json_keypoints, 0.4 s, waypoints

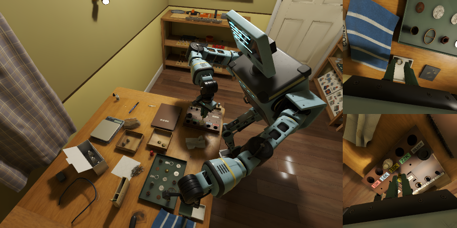R 436 10 72, 1 1 -100, 49 -87 0, 11. L 691 467 40, 0 0 -100, -52 -85 0, 24. Base. Camera 806 665 843, -17 -67 -72, -97 25 0
{"right": {"points": [434.6, 8.8, 192.3, 428.4, 23.1, 72.3, 443.4, -3.9, 72.3]}, "left": {"points": [691.0, 466.1, 160.1, 679.3, 448.0, 40.1, 702.1, 485.3, 40.2]}, "base": [0.0, 0.0, 0.000]}

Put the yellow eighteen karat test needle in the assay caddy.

{"right": {"points": [434.6, 8.8, 182.4, 429.1, 22.0, 62.4, 442.8, -2.6, 62.4]}, "left": {"points": [691.1, 466.1, 160.0, 679.4, 447.9, 40.0, 702.1, 485.2, 40.1]}, "base": [-0.1, -0.1, 0.000]}
